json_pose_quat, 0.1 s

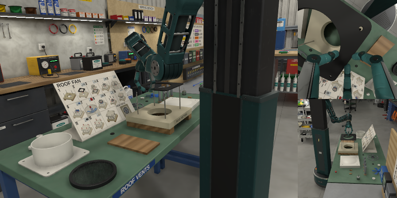R -56 -427 1007, -8 -4 -100, 93 36 -9, 35, tips 0 -34 152, 19 11 149, -19 11 149. Base. Camera 544 431 1233, -55 -79 -26, -81 58 -6
{"arm": {"position": [-0.056, -0.427, 1.007], "rotation": [0.021, -0.563, -0.826, 0.037], "gripper": 0.035, "thumb": [0.000, -0.034, 0.152], "index": [0.019, 0.011, 0.149], "middle": [-0.019, 0.011, 0.149]}, "base": [0.000, 0.000, 0.000]}

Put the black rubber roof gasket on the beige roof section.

{"arm": {"position": [-0.056, -0.427, 1.001], "rotation": [0.029, -0.562, -0.825, 0.047], "gripper": 0.021, "thumb": [0.000, -0.015, 0.146], "index": [0.006, 0.004, 0.142], "middle": [-0.006, 0.004, 0.142]}}
